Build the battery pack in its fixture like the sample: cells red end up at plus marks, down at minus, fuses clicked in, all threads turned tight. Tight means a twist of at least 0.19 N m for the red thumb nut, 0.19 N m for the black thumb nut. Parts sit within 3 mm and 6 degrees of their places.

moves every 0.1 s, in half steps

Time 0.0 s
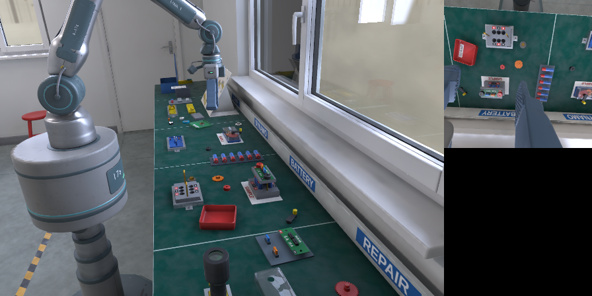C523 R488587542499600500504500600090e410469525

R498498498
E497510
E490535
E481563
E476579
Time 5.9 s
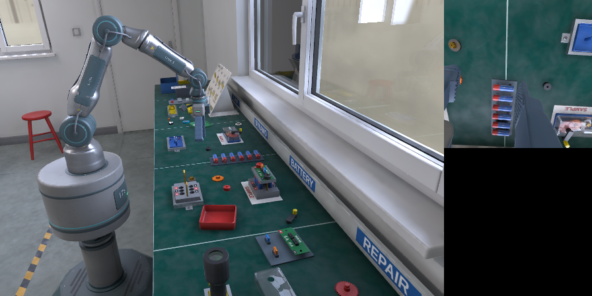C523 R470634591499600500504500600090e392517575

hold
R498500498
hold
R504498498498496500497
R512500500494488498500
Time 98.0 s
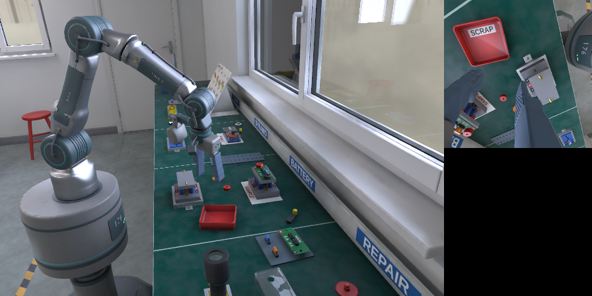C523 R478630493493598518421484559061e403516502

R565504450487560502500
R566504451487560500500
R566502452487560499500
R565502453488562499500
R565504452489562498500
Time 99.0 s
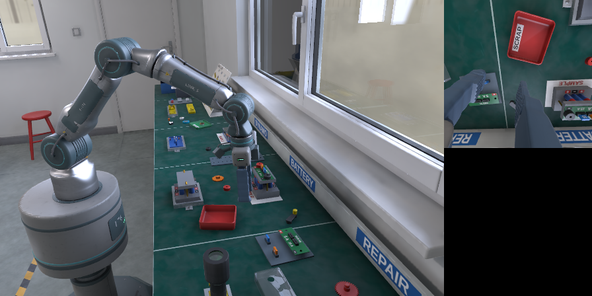C523 R514633467506600499520499598058e424532494

R566504452495560491500
R566502451493560489500
R566502453495560487500
R564500453495560487497
R564500452497560485497
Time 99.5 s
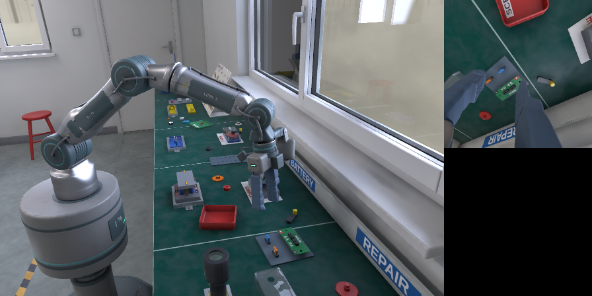C523 R532634454512599490568499573055e435544489

R565502453497560484500
R565504454498560482500
R562510457499556482500
R547532467499544486500
R529556478498528490500
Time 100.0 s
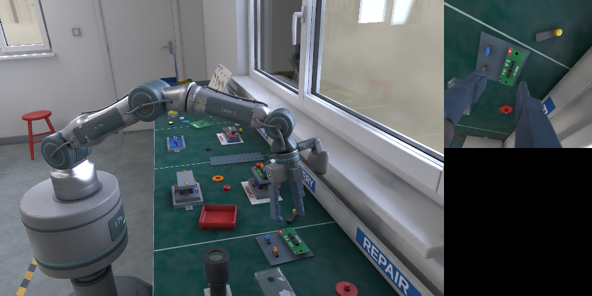C523 R547640443518597482594489533055e445562485

R513558492498512493500
R502542499
R498518501
R497506503500500500500
hold
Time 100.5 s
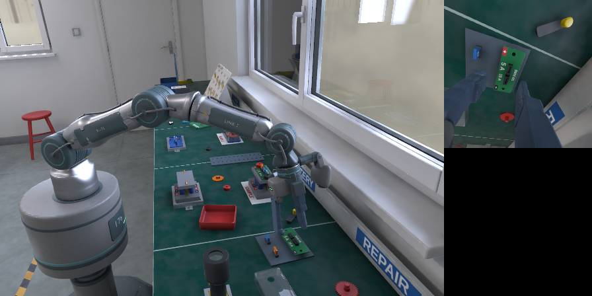C523 R548648442519596481594487530055e447566484

hold
R498496501
hold
R500502500
R503514497
R504526493500502500500
R502532492
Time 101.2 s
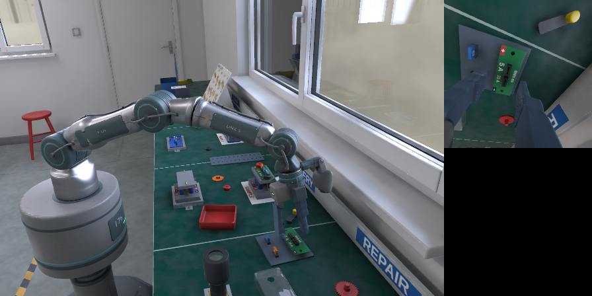C523 R550652441519596481595488530055e448569483

R501532496
R499526502
R495518503
R491506502
R492498500
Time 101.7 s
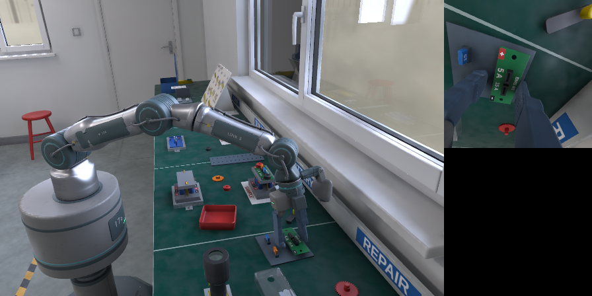C523 R549658440519596481595487530055e449572482

R494496500
R496498501502500501500
R498496501
R498496501500500500477
hold
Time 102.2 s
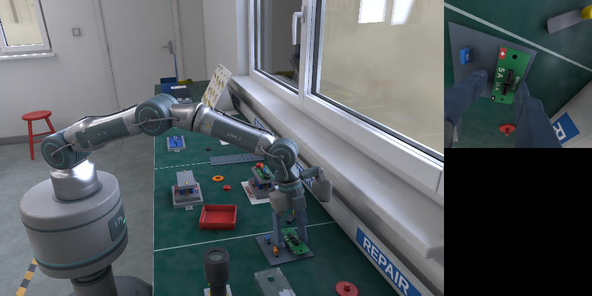C523 R549658440519596481595487530055e449572482

hold
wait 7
R497496503
hold
hold
hold
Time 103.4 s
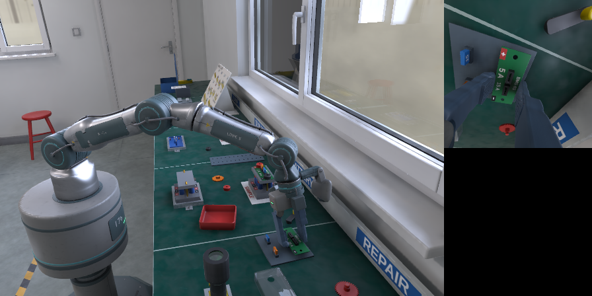C523 R549658440519596481595487530042e449571482

R498474501
R495452505
R482432514
R465430530
R440438552500502500500
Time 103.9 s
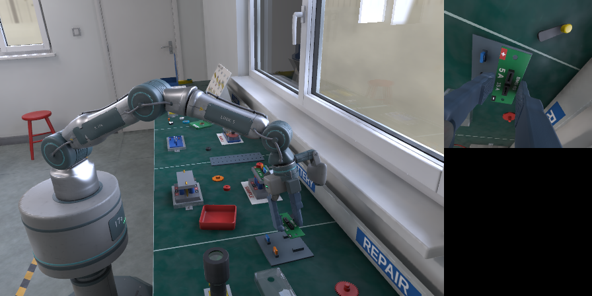C523 R544645444519596481595487530042e445561484

R416458572
R401470583500504500500
R397476587
R398478586501504502500
R398478586
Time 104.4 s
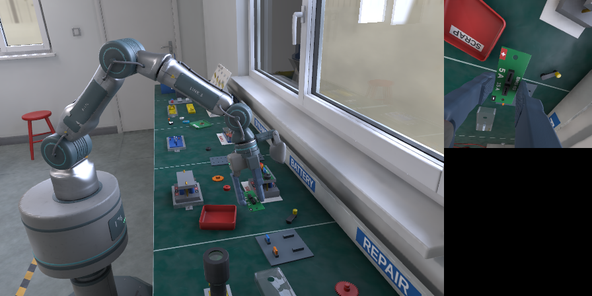C523 R519638465520596480595486527042e426533497

R399476585501504502500
R397476587
R398478585499504504500
R399478586
R400478585502504502500
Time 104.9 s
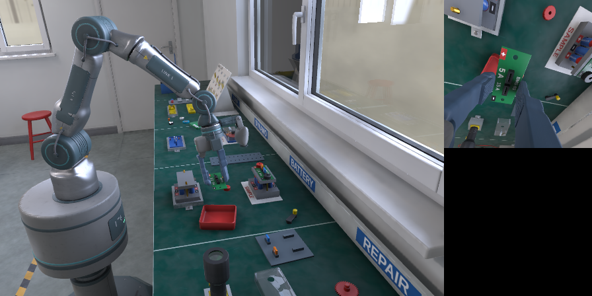C523 R492632488518596479596487524042e404517508

R400476585
R401476586502504502500
R404482583
R417506571
R435530555502502502500
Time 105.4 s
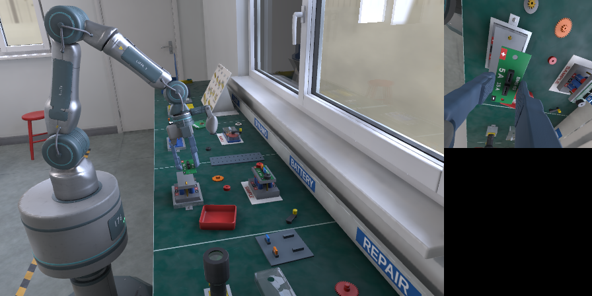C523 R468630508518596479597487522042e383509515

R463542532
R485540514
R498526502
hold
hold
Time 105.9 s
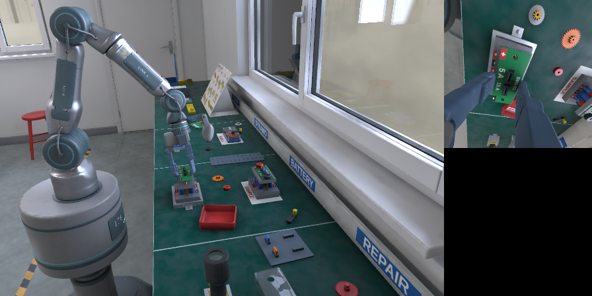C523 R465637510517596479597488522042e385509517

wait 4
R500498498
hold
hold
hold
R496498499
R496500497
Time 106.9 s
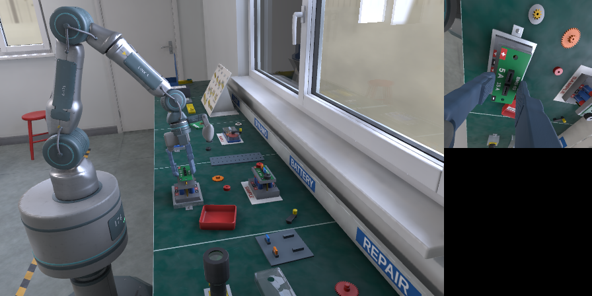C523 R465637510517596479597488522042e385509516

R497502495
R496504497
R498504500
R498504500
R498504500
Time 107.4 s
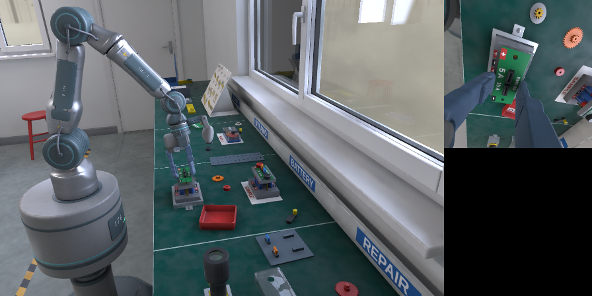C523 R465638510517596479597488522042e386510516

R498506500
R498508500
R498506500
R498502500
hold
hold
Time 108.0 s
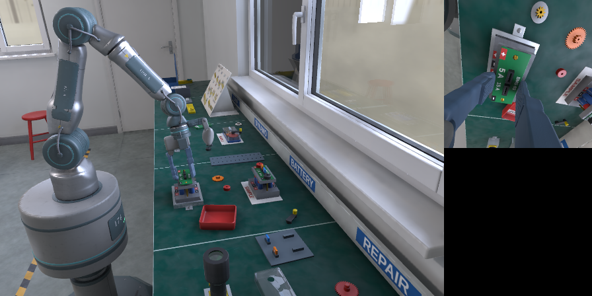C523 R465640510517596479597488522042e388510517

R498500500500500500510
R498500500500500500508
hold
hold
hold
hold
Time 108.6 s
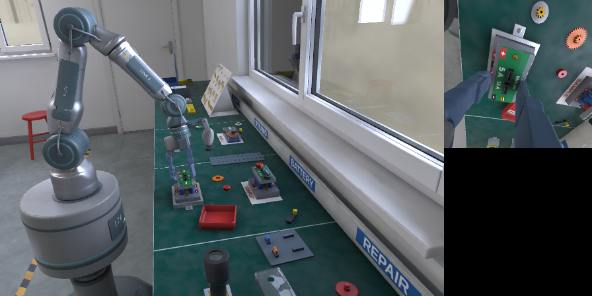C523 R465641510516596479597488522050e388510517

hold
hold
R500478500
R502454500500498500500
R505428495498494502500
R509420485495486503497
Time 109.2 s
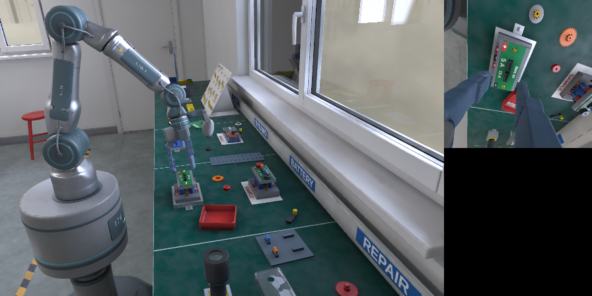C523 R466630509517596478596489525050e382509516

R521444468489470506500
R532482452481454510495
R541504444477444514500
R540506443476444516500
R538504444476444516500
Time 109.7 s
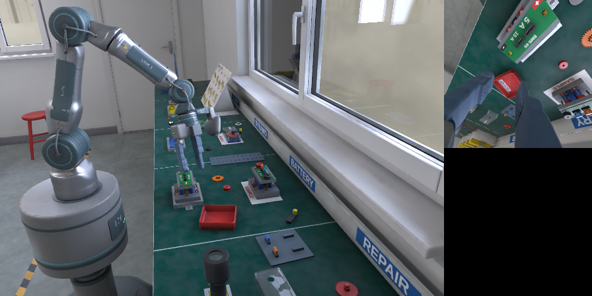C523 R476627496517594470576506564044e386510514

R538506444477446517495
R539506443476446519500
R537504444477446519500
R538504444477446519500
R538504445476448520495
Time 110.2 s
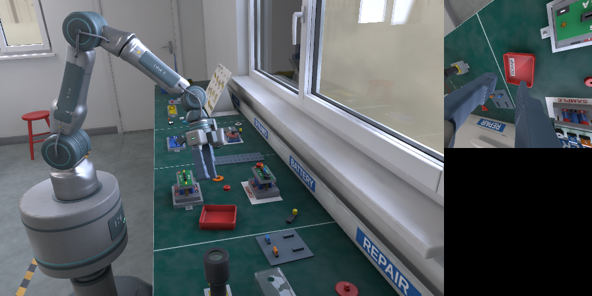C523 R486629481518590460533532589035e397513512

R539504445476448523500
R538504445476448523500
R539504444476450524500
R539504444476450526495
R538504446475450527500
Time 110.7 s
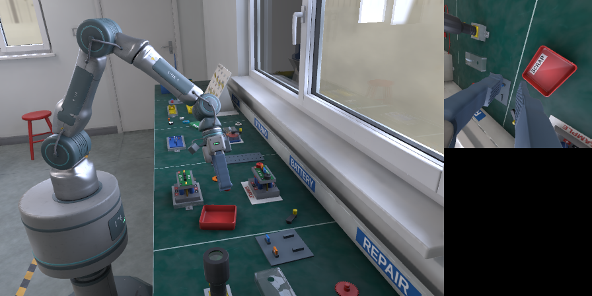C523 R497631467519585451481552583029e408518508

R538504445476450528500
R538504445475452528500
R538502444475452529496
R539502446474454532500
R537502445475454532497
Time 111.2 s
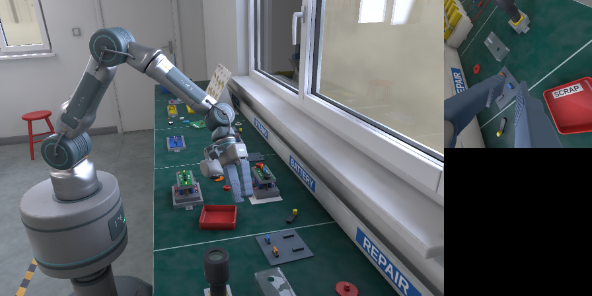C523 R507632453520579442439556556025e418525504

R538504446475454533500
R538504446476456535500
R539504445476456536500
R537504446475456537495
R537502446475458536500
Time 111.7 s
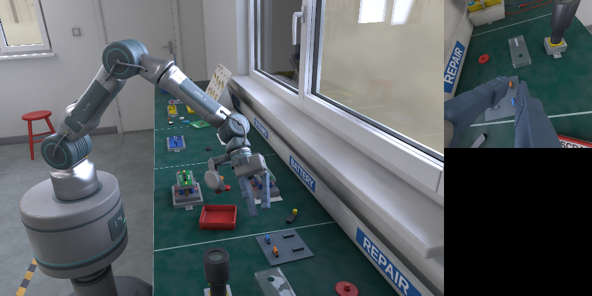C523 R519635437520572434407534509017e427533498

R539502446475460536500
R539504446475460538500
R536510451476462538497
R527534462480472530500
R516556475487482519500
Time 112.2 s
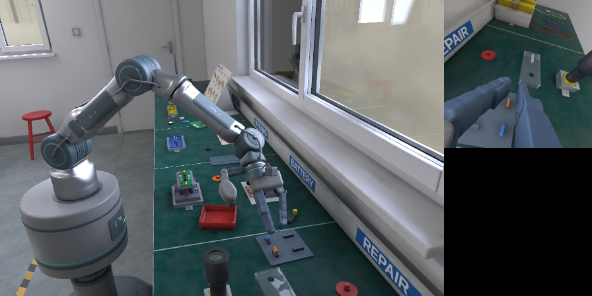C523 R528641425520565427403502476014e436545493

R508558489
R502542499498496501500
R499520504
hold
hold
hold
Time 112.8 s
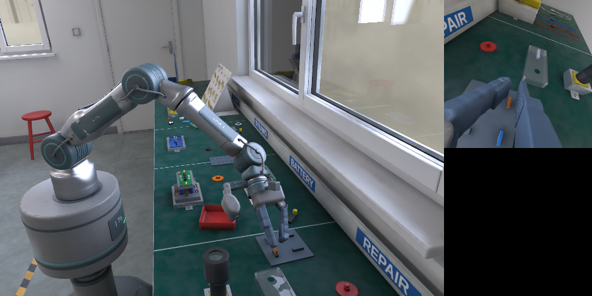C523 R529649424521564426404500473014e440550491

R498496501
hold
hold
R497496503
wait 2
R498496501
hold
R499504502
R502520501
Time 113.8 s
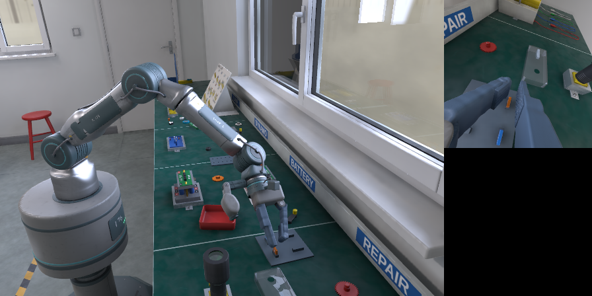C523 R529649424521564426404500473014e440550492

R504530501
R502532501
R501522502
R501508502
R501498502
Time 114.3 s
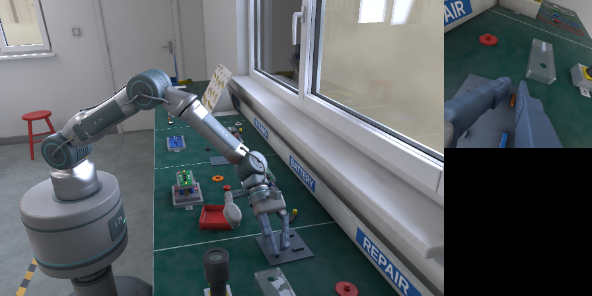C523 R530656424521564426404500473014e443555491

hold
hold
hold
R498498501500500500486
hold
hold
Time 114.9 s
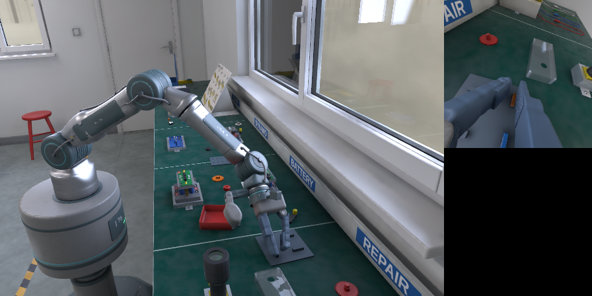C523 R530656424521565427404500473008e443555491

hold
hold
hold
hold
hold
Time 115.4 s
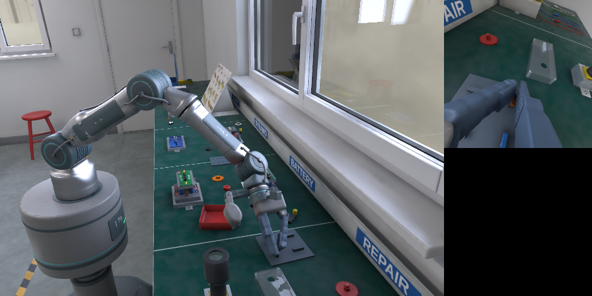C523 R530656424521565427404500473004e443555491

R499496502498500499510
R499496502498500499508
hold
hold
R496496501
